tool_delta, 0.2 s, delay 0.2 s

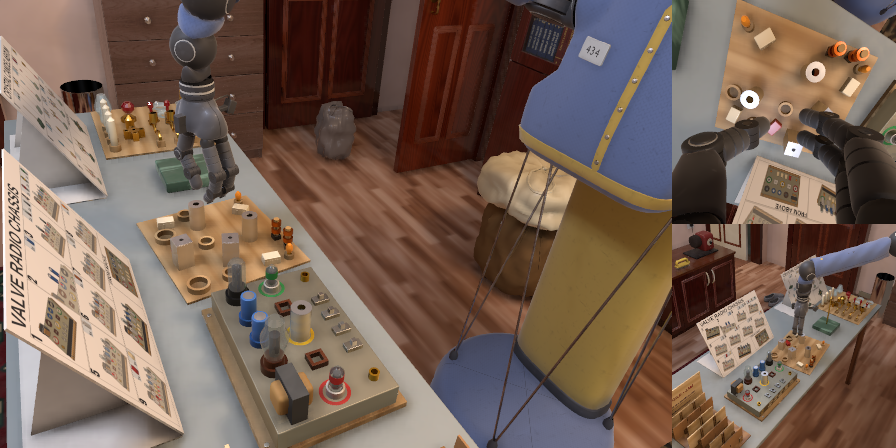R -213 511 880, 2 100 -1, 77 -2 -64, 34, tips 0 -29 177, 15 28 178, -15 28 178. Base. Camera 651, 4 55 83, 100 -8 0

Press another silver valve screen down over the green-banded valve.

R516442525502500500499t500500500i500500500m500499500
